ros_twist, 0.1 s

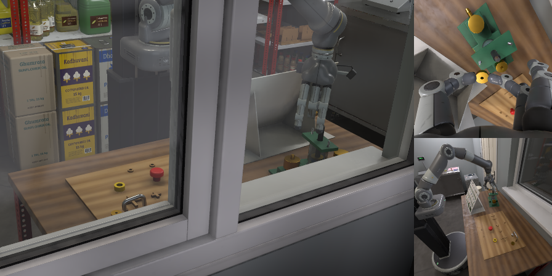R 690 177 1008, 2 -3 -100, 66 -75 4, 22, tips 0 -25 158, 30 101 173, 0 20 160, -30 100 173. Base. Camera 1800 -945 1641, -75 51 -43, 54 84 6

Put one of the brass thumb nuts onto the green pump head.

twist: {linear: {x: 0.006, y: 0.019, z: -0.073}, angular: {x: 0.00, y: 0.00, z: 0.00}}
gripper: {position: 0.007}
thumb: {thumb_x: 0.000, thumb_y: 0.000, thumb_z: 0.000}
index: {index_x: 0.000, index_y: 0.000, index_z: 0.000}
middle: {middle_x: 0.000, middle_y: 0.000, middle_z: 0.000}
ring: {ring_x: 0.000, ring_y: 0.000, ring_z: 0.000}
cmd_vel: {linear: {x: 0.000, y: 0.000}, angular: {z: 0.00}}
